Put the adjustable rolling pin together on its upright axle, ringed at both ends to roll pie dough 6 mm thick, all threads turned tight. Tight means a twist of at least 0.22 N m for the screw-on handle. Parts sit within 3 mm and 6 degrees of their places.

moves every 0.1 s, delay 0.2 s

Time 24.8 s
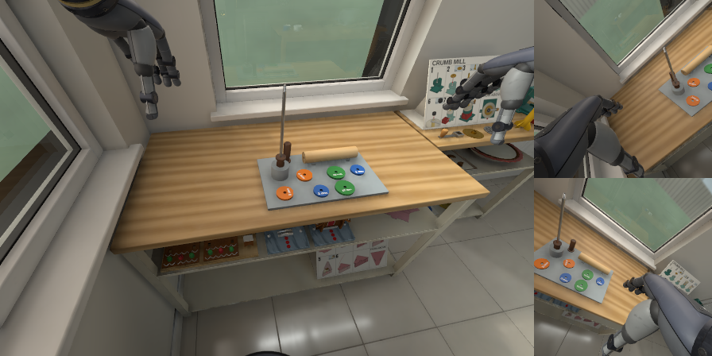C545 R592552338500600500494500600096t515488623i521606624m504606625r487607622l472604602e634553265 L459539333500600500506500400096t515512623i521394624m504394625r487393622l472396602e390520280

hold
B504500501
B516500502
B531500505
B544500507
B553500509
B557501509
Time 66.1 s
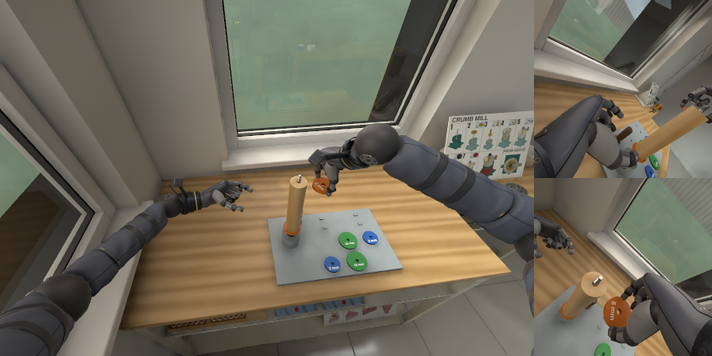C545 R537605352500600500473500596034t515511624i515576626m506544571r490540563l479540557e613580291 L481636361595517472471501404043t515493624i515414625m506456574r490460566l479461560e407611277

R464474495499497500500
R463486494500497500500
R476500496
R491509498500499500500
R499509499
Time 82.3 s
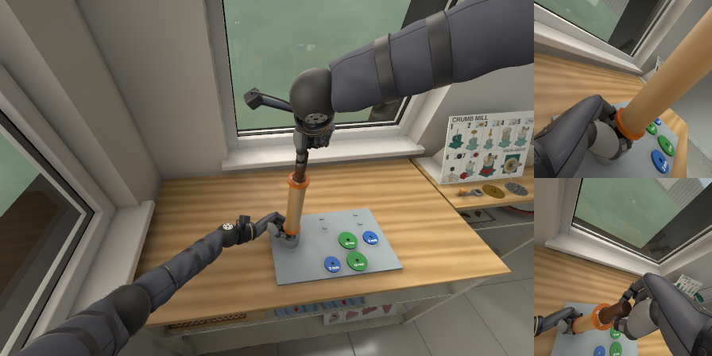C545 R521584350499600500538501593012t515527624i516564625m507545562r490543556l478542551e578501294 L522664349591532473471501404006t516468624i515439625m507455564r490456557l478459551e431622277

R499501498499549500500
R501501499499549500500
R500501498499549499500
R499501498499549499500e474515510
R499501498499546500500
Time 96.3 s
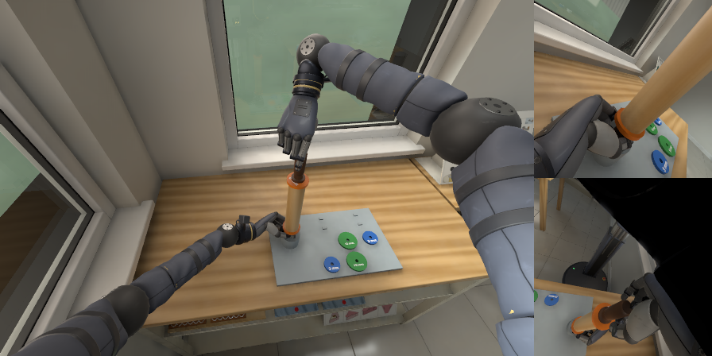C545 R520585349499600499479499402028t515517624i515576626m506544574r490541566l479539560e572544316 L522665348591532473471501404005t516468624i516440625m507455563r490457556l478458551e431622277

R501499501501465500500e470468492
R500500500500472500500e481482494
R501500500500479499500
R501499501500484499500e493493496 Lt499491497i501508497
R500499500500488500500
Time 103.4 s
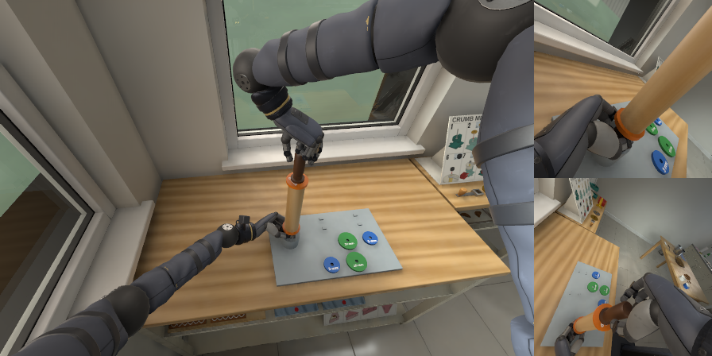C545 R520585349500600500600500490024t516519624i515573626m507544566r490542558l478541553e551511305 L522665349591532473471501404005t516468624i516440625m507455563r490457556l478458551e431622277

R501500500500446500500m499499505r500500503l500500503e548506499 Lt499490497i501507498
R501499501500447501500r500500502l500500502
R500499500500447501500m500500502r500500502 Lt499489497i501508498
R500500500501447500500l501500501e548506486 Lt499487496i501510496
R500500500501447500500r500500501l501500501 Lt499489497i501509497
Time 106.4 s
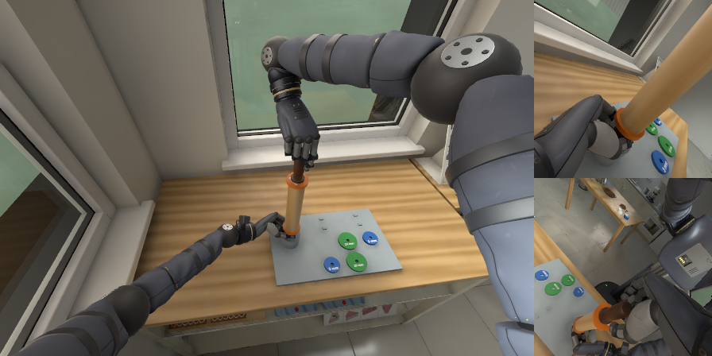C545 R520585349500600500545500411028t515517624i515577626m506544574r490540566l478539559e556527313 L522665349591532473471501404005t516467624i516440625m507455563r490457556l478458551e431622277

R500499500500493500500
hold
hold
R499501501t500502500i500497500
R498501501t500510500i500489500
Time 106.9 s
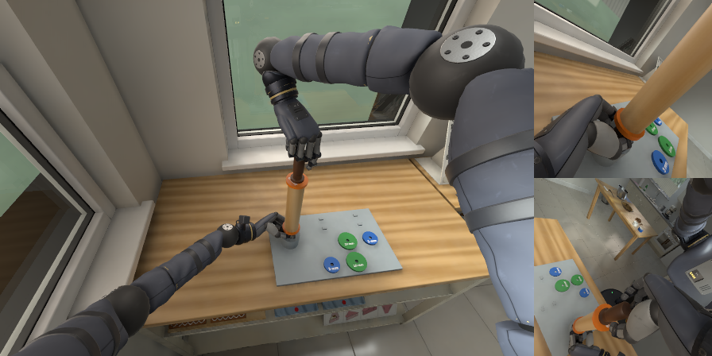C545 R520585349500600500558500419028t515517624i515577626m506544574r490540566l478539559e554525312 L522665349591532473471501404005t517468624i516441625m507455563r490457556l478458551e431622277

Rt500512500i500487500
Rt500512500i501488500
Rt500504500
Rt500504498i501492497
Rt501515495i502482494m500500497r500500497l501501498
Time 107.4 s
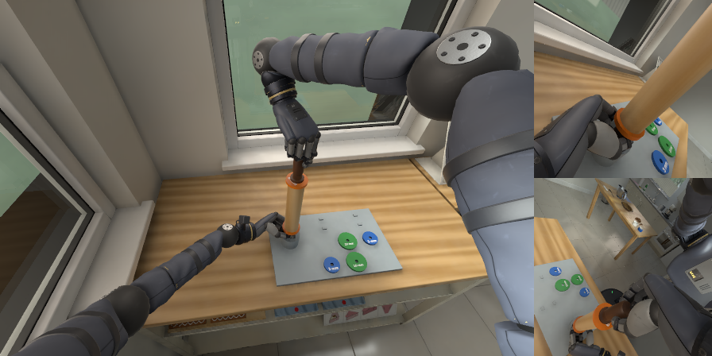C545 R519585350500600500558500419013t515527625i515566627m506544574r490540566l478539559e554525313 L521665349591532473471501404005t517468624i516441625m507455563r490457556l478458551e431622277

R500501501500501500500t502527490i504474489
R500500501501508500500t503529490i505474489m500500497r500500497l501500497e500499500
R500500500501517500500t503529490i505473489m500500497r500500497l500500498
R500500500500527500500m500500497r500500497l500500498e511510504
R500500500500536500500m500500497r500500497l500500498e520516506 Lt499488496i501509497
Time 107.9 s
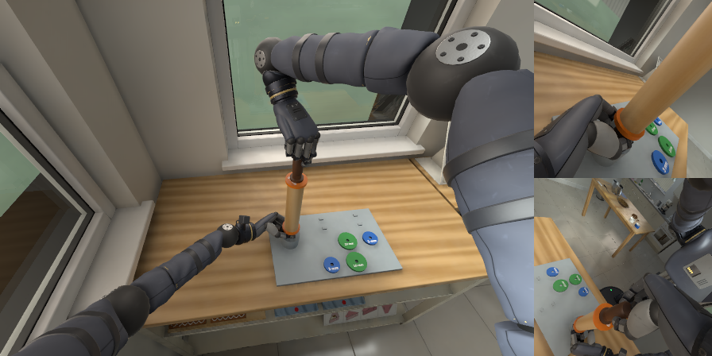C545 R519585350500600501551500414012t514527624i515563625m506544571r490540563l479539557e554525313 L521665349591532473471501404005t517467624i516441625m507455563r490457556l478458551e431622277

R501500501500542500500m500500497r500500497l501501498e529516504 Lt499490497i501507498
R502500500500546501500 Lt499488497i501509497
R501500500500549501500m500500497r500501497l500501498 Lt499487496i501510496
R500500500500549500500e547509493 Lt499485495i501512496
R500500500500548500500t506529490m500500497l500500498e551516491
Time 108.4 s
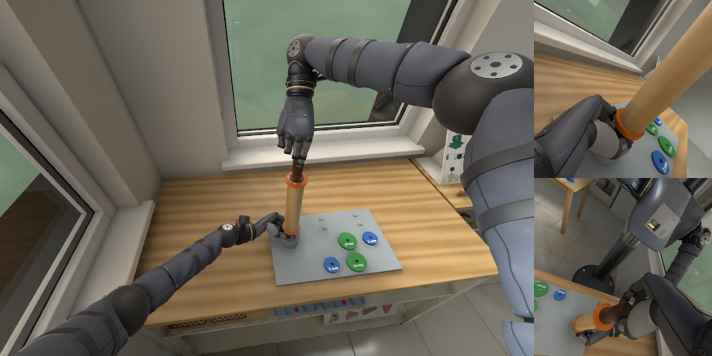C545 R519585350500600500479500402012t514527624i515563625m506544567r490540559l479541554e566531314 L521665348591532473471501404005t517468624i517440625m507455563r490457556l478458551e431622277

R501500500500549500500
R501500500500549500500t505529489m500501498r499501499l500501499
R500500499501549501500e542489476
R500500500501549500500
R500500500501548500500e527478474
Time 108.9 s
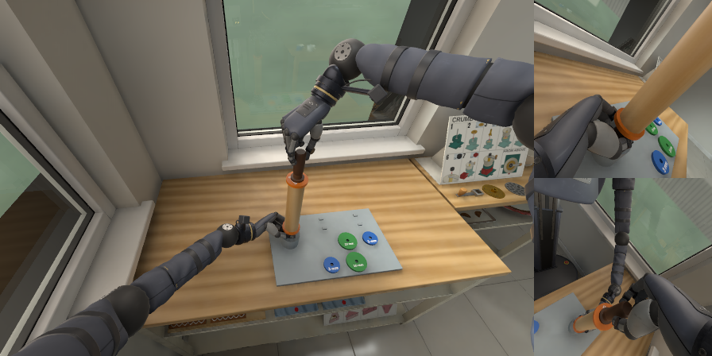C545 R519585350501600500409501458012t515528624i515564625m506545563r490542556l478541551e591534308 L521665349591532473471501404005t517467624i516440625m507455563r490457556l478458551e431622277

R500500500501547500500e517469474 Lt499488496i501509497
R500500499501546501500e503458475 Lt499485495i501512496
R499500499500544501500 Lt499488496i501510497
R498501499500541500500 Lt499486495i502511496
R499501500500537500500 Li502512495
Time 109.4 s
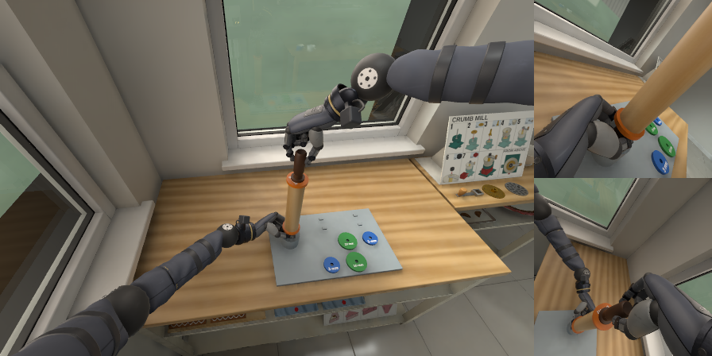C545 R519585350500600500410500544012t515528624i515564626m506545563r490542556l478542551e602519295 L521665349591532473471501404005t517467624i516440625m507455563r490457556l478458551e431622277

R500500500500531500500t505527490r500501499e460457484 Lt499485495i502512496
R501500500500528500500e472476491
R501500501500527500500e478486495
R501500501500530500500e481492500
R499500501500537500500e486500508 Lt499487496i501510496
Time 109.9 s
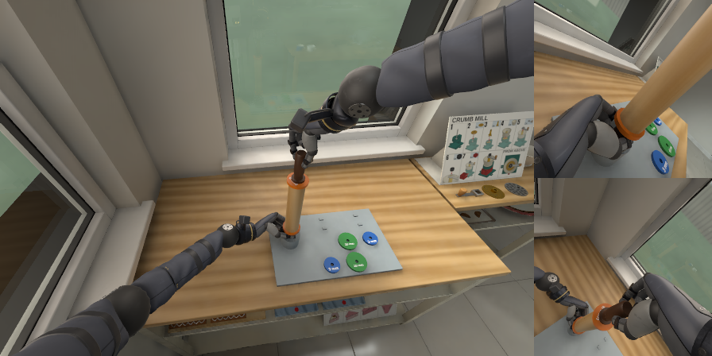C545 R520585350500600500452500588012t516528624i516564626m506545563r490543556l478542551e586496286 L522665349591532473471501404005t516467624i517441625m507455563r490457556l478458551e431622277

R499501501500543500500e489510517 Lt499486495i501512496
R499501501500546500500e489518525 Lt499487496i501510497
R500500501500548500500e486525530 Lt499490497i501507498
R500500500500549500500e476520527
R499500500500549500500e470516522 Lt499489497i501508497
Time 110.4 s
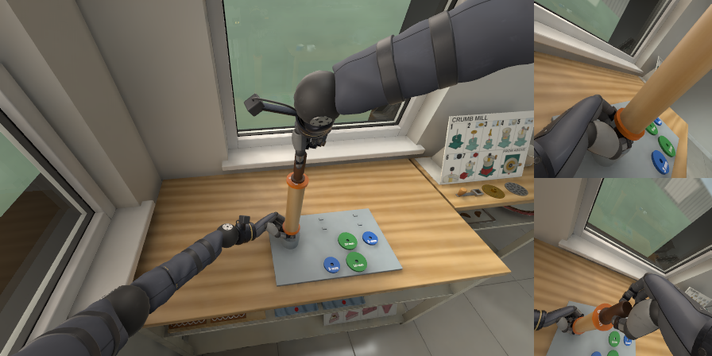C545 R519585350500600500525500597012t516528624i516564626m506545563r490543556l478542551e578498292 L521665349591532473471501404005t516468624i516440625m507455563r490457556l478458551e431622277

R498500500500549500500e473524524 Lt499487496i501510497
R499500499500549500500 Lt499489496i501508497
R501501500499549500500 Lt499488496i501510497
R500501500500549500500 Lt499486495i501511496
R500500499500549500500e474513509 Lt499485495
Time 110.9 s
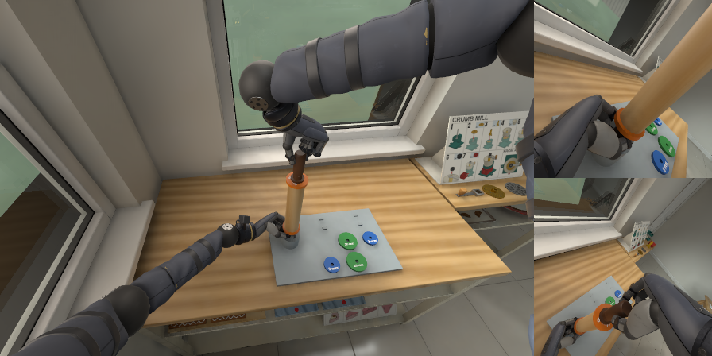C545 R519585350500600500592500538012t516528624i516564626m506545563r490543556l478542551e565510304 L521665348591532473471501404005t516468624i517440625m507455563r490457556l478458551e431622277

R500500500500546500500 Li501512496
R500500500500541500500 Lt499487496i501510497
R500501500500534500500e488508503 Lt499489497i501508498
R501501500500526500500e482494495 Lt499487496i501509497
R500500500500517501500e481489492 Lt499486495i501511496
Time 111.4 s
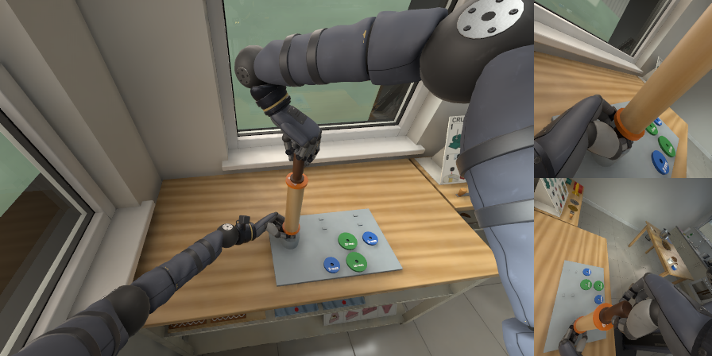C545 R519585349500600500589500455012t516528624i516564626m506545563r490543556l478542551e553518309 L522665349591532473471501404005t516468624i516440625m507455563r490457556l478458551e431622277

R500500500500508501500 Lt499485495
R500500501 Li502512496
hold
hold
R500500500500497500500t502517495i503483494
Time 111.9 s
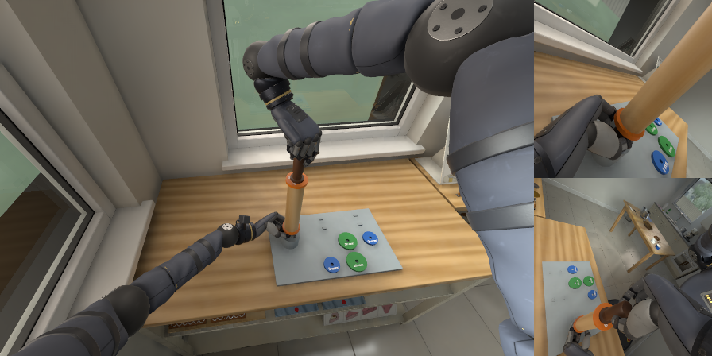C545 R519585350500600500578500437012t516528624i516564626m506545563r490543556l478542551e546515307 L521664349591532473471501404005t516468624i516441625m507455563r490457556l478458551e431622277

R500500500500493500500t500503499i500497499e504499500
R500500500500487500500t500499500i500501500e507499501
R500500500500480500500t499498500i499502500
R500500500500470500500t499497500i500503500 Lt499487496i501510496
R500500500501461500500t499494500i500506500m500499502r500499501l500499501 Lt499486496i501511496
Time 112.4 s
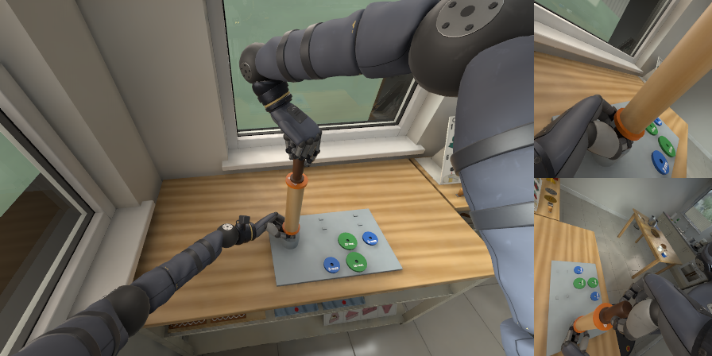C545 R519586350500600500586500450014t517526624i515566626m506545563r490543556l478542551e548515307 L521665349591532473471501404005t516467624i516441625m507455563r490457556l478458551e431622277

R500500499500453500500t499491500i500510500m500499506r500497503l500500503e522487493 Lt499485495
R501500499500448500500t499493500i500507500m500498507r500498506l500499504e534494496
R501500500500447500500m500499507r500499504l501498506e542500498
R501500501500447500500t500499500m500500505r500500503e547505499
R500500501500447500500m500501504r500501504l500500502
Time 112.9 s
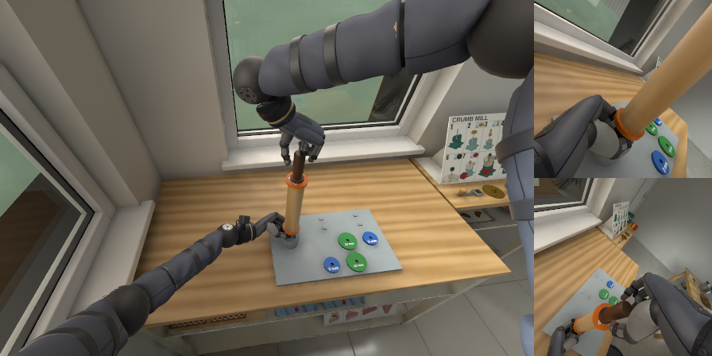C545 R519585350500600500595500530027t515517624i515576626m506543569r490540560l478541554e558510305 L522664349591532473471501404005t516467624i516441625m507455563r490457556l478458551e431622277

R500500500500447501500l500500502 Lt499488496i502509497
R500500500500446501500r500500502 Lt499486495i502511496
R501500500500446500500r500500502e550511485 Lt499485495
R501500500500448500500
R500500500500450501500r500500501 Lt499486495
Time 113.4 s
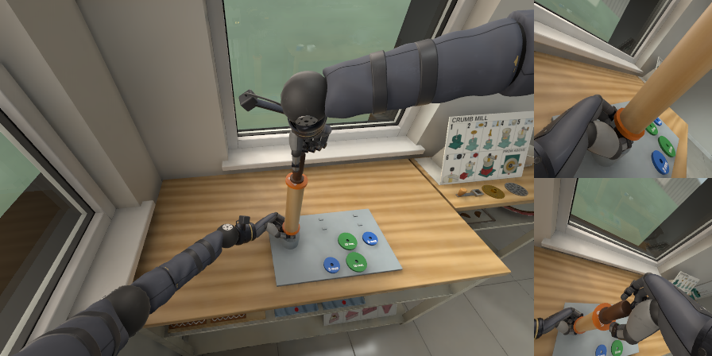C545 R519586350500600499524501597028t515517624i515576626m506544574r490540565l478539559e585513302 L521665349591532473471501404005t517467624i517441625m507455563r490457556l478458551e431622277

R500500501500453501500e534521488
R501501501500458500500
R501501501500460500500
R500501502500461501500
R500500502500462501500e509536508
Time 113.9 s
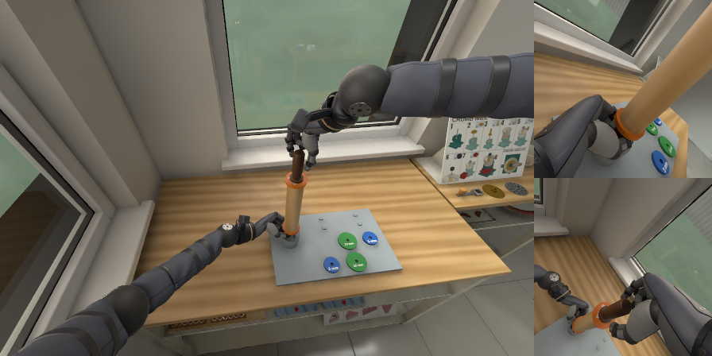C545 R519585349501600500440501580028t515517624i515576626m506544574r490540566l478539559e604523295 L521664349591532473471501404004t517467624i517441625m507455563r490457556l478458551e431622277

R500500501500460500500
R501501500500457500500 Lt498490497i500506498
R500501500500455500500 Lt498489497i500508498
R500501500500451500500 Lt499487496i501510497
R499500500500447500500e465514525 Lt499485495i501512496
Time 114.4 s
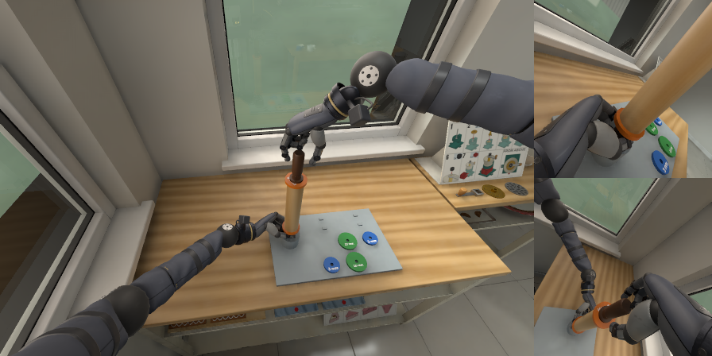C545 R519585350500600500401500515028t515517624i515576626m506544574r490540566l478539559e607539300 L521665349591532473471501404005t516468624i516440625m507455563r490457556l478458551e431622277

R499500501500446500500 Li502512496
R499500501500446499500e450502524
R499501500500446499500
R500500500501447499500e449495516
R500500500501453499500e457491510
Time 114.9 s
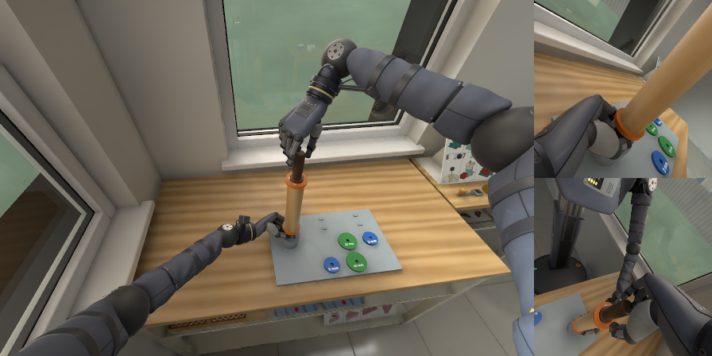C545 R519585350499600500433499426028t515517624i515576626m506544574r490540566l478539559e587546312 L521665349591532473471501404005t517468624i516441625m507455563r490457556l478458551e431622277

R500499500501460499500e463474504
R500500500501463499500e465460498
R501499500501462499500e464457493 Lt499487496i501510497
R501499500500462499500e465465492 Lt499485495i501511496
R501499501500469499500e476478493
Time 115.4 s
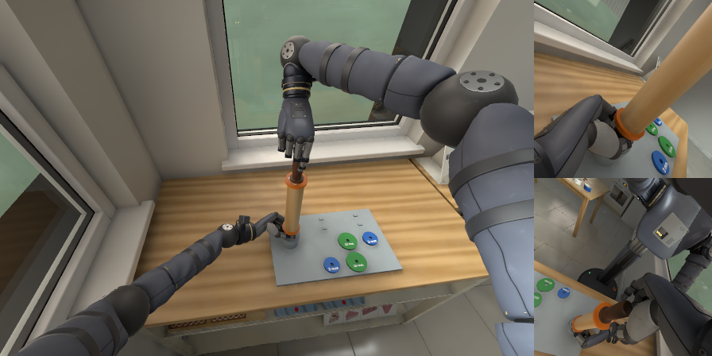C545 R519586350499600500509500400028t515517624i515576626m506544574r490540566l478539559e565537316 L521665349591532473471501404005t517468624i517441625m507455563r490457556l478458551e431622277

R500500501500477500500e486488495
R501500500500482500500
R500499500501486500500
R500499500501492500500
hold
